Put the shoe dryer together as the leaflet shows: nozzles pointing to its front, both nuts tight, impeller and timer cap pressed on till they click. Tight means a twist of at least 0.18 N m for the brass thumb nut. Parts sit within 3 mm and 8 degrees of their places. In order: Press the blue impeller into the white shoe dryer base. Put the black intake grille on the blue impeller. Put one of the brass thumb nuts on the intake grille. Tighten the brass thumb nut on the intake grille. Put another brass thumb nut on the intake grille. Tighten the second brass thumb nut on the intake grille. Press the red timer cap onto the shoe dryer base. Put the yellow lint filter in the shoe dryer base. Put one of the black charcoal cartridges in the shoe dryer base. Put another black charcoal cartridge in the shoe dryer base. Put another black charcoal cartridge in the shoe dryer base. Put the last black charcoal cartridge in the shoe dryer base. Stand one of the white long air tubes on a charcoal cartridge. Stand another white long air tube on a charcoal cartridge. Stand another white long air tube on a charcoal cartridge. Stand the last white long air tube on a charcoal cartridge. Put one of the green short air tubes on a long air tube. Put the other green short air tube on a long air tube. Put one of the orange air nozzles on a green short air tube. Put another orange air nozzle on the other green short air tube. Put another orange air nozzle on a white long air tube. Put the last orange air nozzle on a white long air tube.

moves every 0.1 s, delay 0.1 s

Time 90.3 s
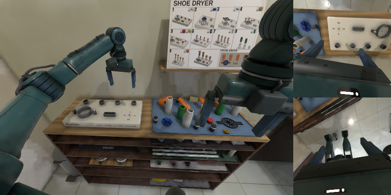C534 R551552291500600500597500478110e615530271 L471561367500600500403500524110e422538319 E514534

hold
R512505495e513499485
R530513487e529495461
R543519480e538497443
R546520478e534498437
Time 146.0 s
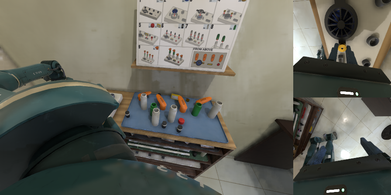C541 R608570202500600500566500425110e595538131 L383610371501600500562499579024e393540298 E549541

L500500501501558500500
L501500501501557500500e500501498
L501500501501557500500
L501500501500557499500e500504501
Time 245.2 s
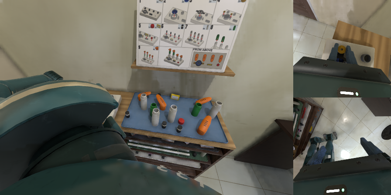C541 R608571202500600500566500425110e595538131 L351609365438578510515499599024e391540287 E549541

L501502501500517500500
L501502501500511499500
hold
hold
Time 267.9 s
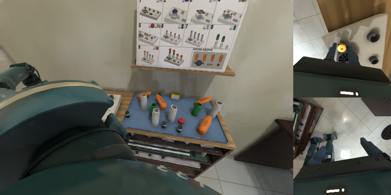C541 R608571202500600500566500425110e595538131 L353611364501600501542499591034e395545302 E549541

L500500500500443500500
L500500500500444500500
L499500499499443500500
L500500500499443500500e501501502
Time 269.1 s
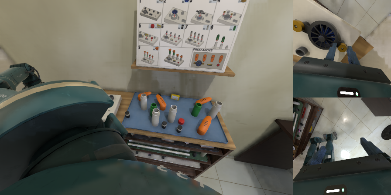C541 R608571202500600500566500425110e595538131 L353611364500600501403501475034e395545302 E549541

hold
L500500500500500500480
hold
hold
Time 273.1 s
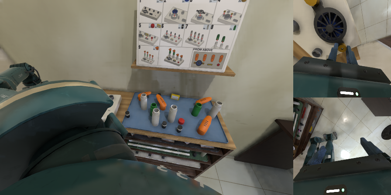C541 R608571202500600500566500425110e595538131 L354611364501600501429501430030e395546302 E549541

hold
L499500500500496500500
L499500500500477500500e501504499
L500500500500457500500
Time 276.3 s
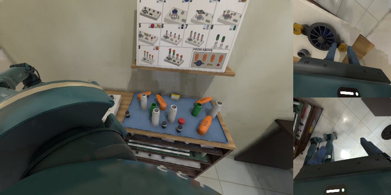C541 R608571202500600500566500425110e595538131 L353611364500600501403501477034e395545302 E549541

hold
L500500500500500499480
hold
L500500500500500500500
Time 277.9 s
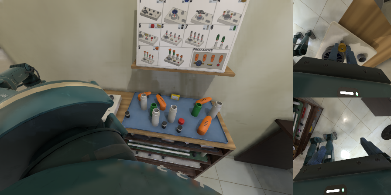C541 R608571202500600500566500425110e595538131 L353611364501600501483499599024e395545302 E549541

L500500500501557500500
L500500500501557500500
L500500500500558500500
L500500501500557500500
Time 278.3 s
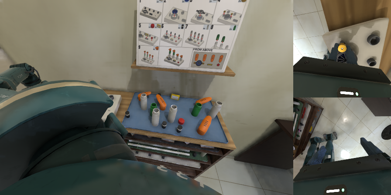C541 R608571202500600500566500425110e595538131 L353611364501600501568499573024e395546302 E549541

L500500501500557500500e501503500
L500500501500557500500
L500500501500557500500
L500500501501557499500
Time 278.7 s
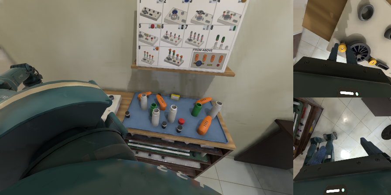C541 R608571202500600500566500425110e595538131 L353612364500600501600500499024e395546302 E549541

L501500501500557499500
L501500501500557500500e500503499
L501500501500557500500
L501500501501557499500
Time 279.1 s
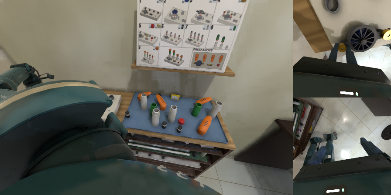C541 R608571202500600500566500425110e595538131 L353611364500600501568500426025e395547302 E549541

L500500500500557500500
L499500500500558500500
L499500500500558500500e501502499
L500500500500554500500
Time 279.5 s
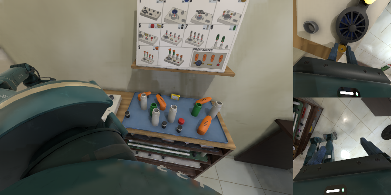C541 R608571202500600500566500425110e595538131 L353611364501600501503501400026e395546302 E549541

L500500500500535500500
hold
hold
L500500501500501500500
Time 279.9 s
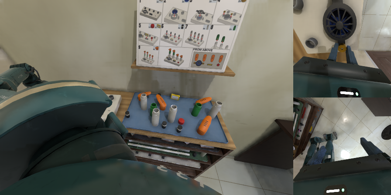C541 R608571202500600500566500425110e595538131 L353611364501600501462501407025e395547302 E549541

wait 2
L500500500500512500500
L500500500500523500500
L500500500500518500500
L500500500500507500500
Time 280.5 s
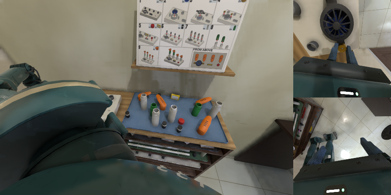C541 R608571202500600500566500425110e595538131 L353611364501600501448501415025e395546302 E549541

hold
hold
L500500500500509500500
L500500500500516500500
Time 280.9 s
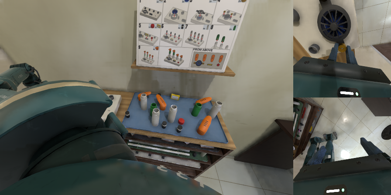C541 R608571202500600500566500425110e595538131 L353611364501600501442501419024e395546302 E549541

L500500500500513500500
hold
hold
L500500501500500500514
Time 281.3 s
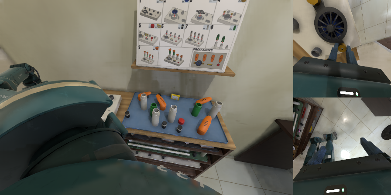C541 R608571202500600500566500425110e595538131 L353611364501600501431501428024e395546302 E549541

hold
hold
hold
hold
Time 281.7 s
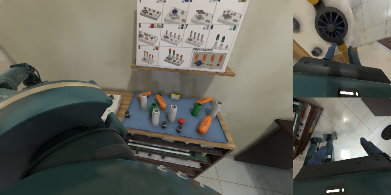C541 R608571202500600500566500425110e595538131 L353611365501600501431501428038e395546302 E549541

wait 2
L500490500
L501481499
L506478498500502500500
L512482497500504500517e495494484
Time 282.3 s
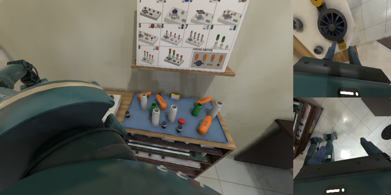C541 R608571202500600500566500425110e595538131 L354605364501600501430501428038e394543300 E549541

L526485494500508500500
L540487492500511499500
L549490489499514499500
L555493488499515499500e495496472
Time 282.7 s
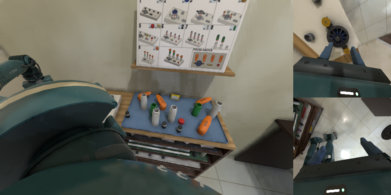C541 R608571202500600500566500425110e595538131 L369600361501600501420501440055e391540289 E549541

L556495488500516500500e496499476
L556496489500516499500e498499481
L556496489499516499500e499499488
L556497489499516499500
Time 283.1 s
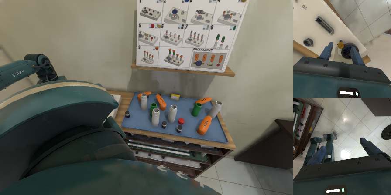C541 R608571202500600500566500425110e595538131 L389598357500600500410500457055e390540282 E549541

L556498489499516499500
L556498488499516499500
L557498489499517499500e500501505
L556498489500516499500e501502509
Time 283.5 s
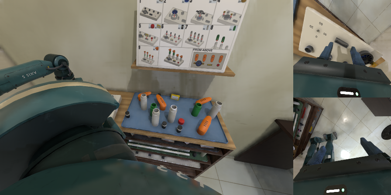C541 R608571202500600500566500425110e595538131 L415596351500600499402500482055e390538280 E549541

L557498489500516499500e501502514
L556497489499516499500e503500521
L555497489499516499500e504500526
L556498489499516499500e506502532
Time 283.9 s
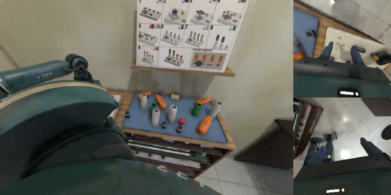C541 R608571202500600500566500425110e595538131 L436595347500600499400500502055e391538285 E549541

L555498489500516499500
L555498489500516500500
L555498489500516500500
L556498489499516499500
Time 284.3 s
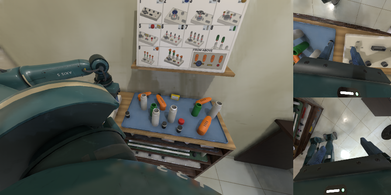C541 R608571202500600500566500425110e595538131 L462595341499600499404500528055e396538305 E549541

L556498488499516499500e529504553
L555498488500516500500e535505554
L555498488500516499500
L555498488500516499500
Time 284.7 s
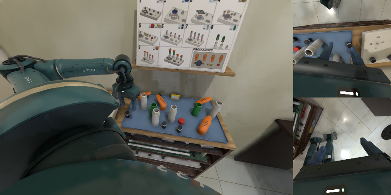C541 R608571202500600500566500425110e595538131 L485593336499600499413500550055e411539328 E549541

L555499488500516499500
L556500487500517499500
L556501487500517499500
L555502488501516499500
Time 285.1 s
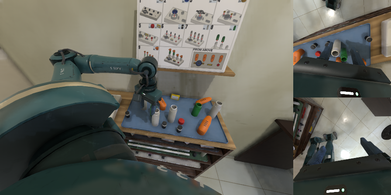C541 R608571202500600500566500425110e595538131 L505593331500600499426501567055e428540342 E549541

L556505489501516499500e564502522
L555507490500517499500e562501515
L555510493500517499500e560503509
L553513496500517499500e555506504
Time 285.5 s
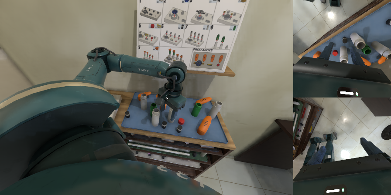C541 R608571202500600500566500425110e595538131 L528595327500600499444501583055e454541352 E549541

L552518501500518499500e551509500
L547522506501518499500e543511497
L537525514501517499500e531511496
L525528521500517499500e517510497
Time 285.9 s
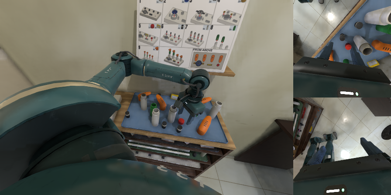C541 R608571202500600500566500425110e595538131 L549603327500600500466500594055e476545352 E549541

L514532529500516499500
L506535532500514499500
L499532526500510500500
L495523517500507500500
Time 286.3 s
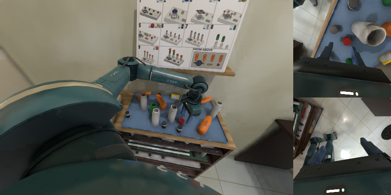C541 R608571202500600500566500425110e595538131 L555616338500600499487501599055e481549351 E549541

L496512509
hold
L500501501
hold
L500501500
L499508500
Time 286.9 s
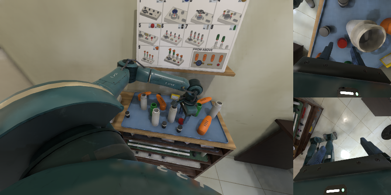C541 R608571202500600500566500425110e595538131 L554621341501600499491501600055e480552351 E549541

L499515501501500499500
L499517501
L500515500
L501512499
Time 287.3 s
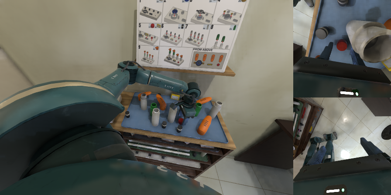C541 R608571202500600500566500425110e595538131 L554626342501600500491500600055e480554351 E549541

L501509500
L500505501
hold
hold
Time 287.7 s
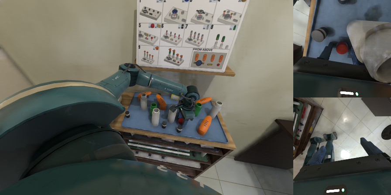C541 R608571202500600500566500425110e595538131 L554630342501600500491500600055e481555350 E549541

L500500500500500500474
hold
hold
hold
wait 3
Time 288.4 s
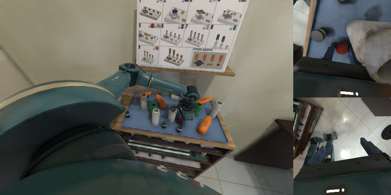C541 R608571202500600500566500425110e595538131 L554630342501600500491500600035e481555350 E549541

hold
hold
L500500500500500500492
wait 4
L501491498500499500500
L503481496500498500500
L505472490500495501500
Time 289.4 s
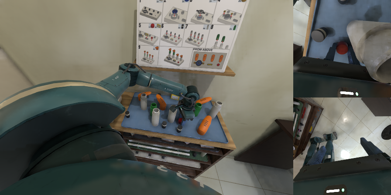C541 R608571202500600500566500425110e595538131 L554627341502600500490500600035e481554351 E549541

L506467484500491501500
L500468479500488501500
L492473477499487501500
L478480475499486501500
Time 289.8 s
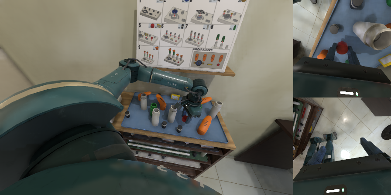C541 R608571202500600500566500425110e595538131 L555616335500600500479500598035e482550351 E549541

L467485475499485501500
L457491477499485501500
L451494479499484502500e461495503
L447496484499483502500e457495500
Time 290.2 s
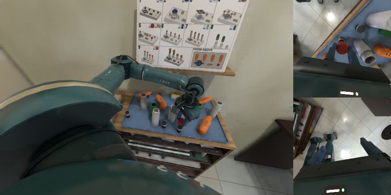C541 R608571202500600500566500425110e595538131 L543609325500600499459500591035e473548352 E549541

L446497490499484502500e452495497
L444498497499484501500e445494492
L445499504499484501500
L446500511499484501500
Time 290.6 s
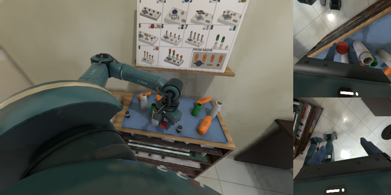C541 R608571202500600500566500425110e595538131 L517608321498600498437500577035e445545350 E549541

L447500516499485501500
L448500521500485501500
L449500523500485501500
L450500524501486500500
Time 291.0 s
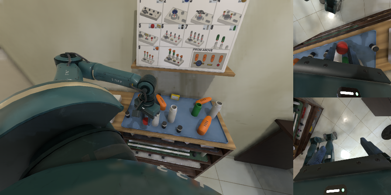C541 R608571202500600500566500425110e595538131 L498608327498600497423501563035e426542340 E549541

L451499524501486500500
L450499523501486500500e460491455
L449499523501486500500e467493455
L450499522501486499500e471493455
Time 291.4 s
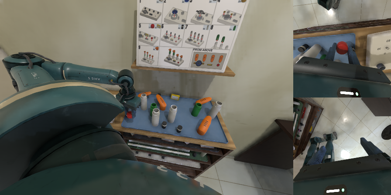C541 R608571202500600500566500425110e595538131 L477608337499600497411500546035e406537322 E549541

L450499522502486500500e480493461
L449500523502486500500e483494464
L449502523502486500500e489496471
L452506522502486500500e491497476
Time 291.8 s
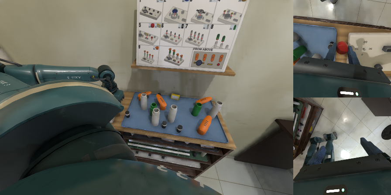C541 R608571202500600500566500425110e595538131 L454608348501600499403501525035e395534302 E549541

L456510519501487500500
L468512515501491500500
L478513509501494501500
L490509504
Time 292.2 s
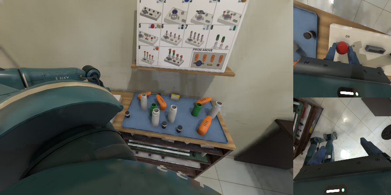C541 R608571202500600500566500425110e595538131 L439611355501600501400501509035e394533298 E549541

hold
L500500500500500500500
hold
L501500500500500500490
L501503501499500500500
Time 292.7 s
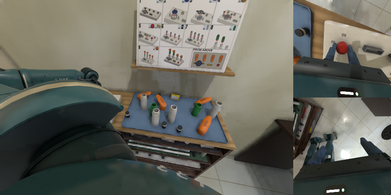C541 R608571202500600500566500425110e595538131 L436613356501600502400500507035e394533298 E549541

L502506501
L501508500
L501509500
L500509500500500499500
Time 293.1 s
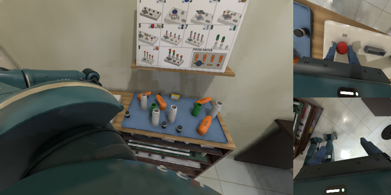C541 R608571202500600500566500425110e595538131 L436615356500600500400500507035e394533299 E549541

L500508500
L500509500
L501507501
L500505500e500503501
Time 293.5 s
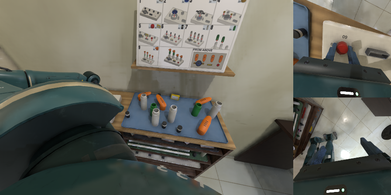C541 R608571202500600500566500425110e595538131 L437619356501600500400501507035e395534300 E549541

L501506500e500504501
hold
hold
hold
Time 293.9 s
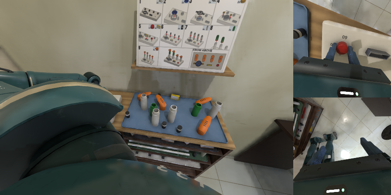C541 R608571202500600500566500425110e595538131 L436619357501600501400501507035e394535301 E549541

L500502500
L500499500
L500498500
hold
hold
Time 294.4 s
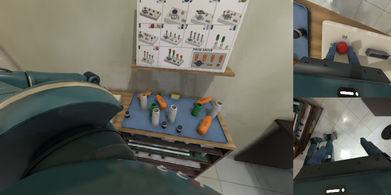C541 R608571202500600500566500425110e595538131 L436619356501600501400501507035e394534300 E549541

L500499500500500500514
hold
hold
hold
hold
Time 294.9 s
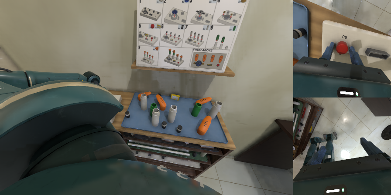C541 R608571202500600500566500425110e595538131 L436619356501600501400501507049e394534300 E549541

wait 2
L500494500
L500488500
L500481500
L500478500e498499493
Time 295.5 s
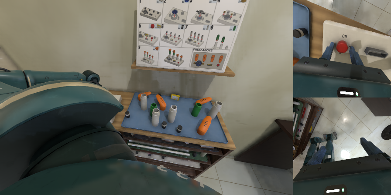C541 R608571202500600500566500425110e595538131 L436615356501600501400501507049e394533298 E549541

L500480500e498501493
L500485500
L500492500
hold
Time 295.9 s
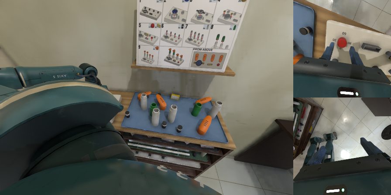C541 R608571202500600500566500425110e595538131 L436607356501600501400501507049e393533296 E549541

hold
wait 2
B495499500
B483497499
B468494498
